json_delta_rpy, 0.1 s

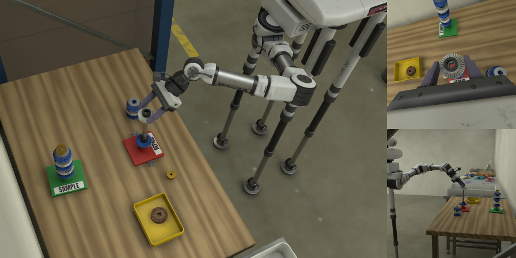R 825 118 225, 71 -2 -71, -3 -100 0, 57. Camera 1291 928 1457, -38 -45 -81, -86 49 14

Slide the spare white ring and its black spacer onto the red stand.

{"arm": {"position": {"x": 0.9, "y": 0.4, "z": -5.2}, "grip": 0.46}}
